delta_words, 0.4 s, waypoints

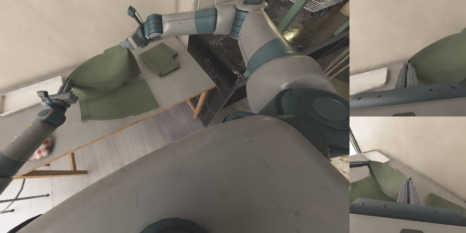R -273 409 623, -77 51 37, 44 1 90, 4. L -604 521 452, -26 21 94, 96 0 27, 6. Base. Head -28 65. Camera 686, 0 91 42, 100 0 0

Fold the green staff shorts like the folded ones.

R left 3 up 5 away 9 tipaway 7 ccw 3 tipleft 17 open 1 L left 5 up 4 away 7 tipaway 6 cw 3 tipleft 2 open 1 B501501500
